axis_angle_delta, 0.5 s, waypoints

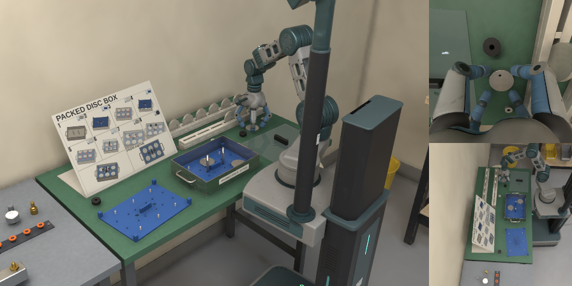R 458 -260 26, 0 0 -100, 65 -76 0, 62, tips 0 -41 158, 41 0 158, 0 40 157, -41 0 157. Base. Camera -650 1221 1022, 57 -64 -51, -74 -67 0

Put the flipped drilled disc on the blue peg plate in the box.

position: 0.1 -0.4 -0.8; rotation: 0.11 0.11 -0.99 1.6; gripper: 5.2; thumb: 0.0 0.5 0.0; index: -0.6 0.0 0.0; middle: 0.0 -0.4 0.0; ring: 0.4 0.0 0.0
base: 0.0 0.0 0.0
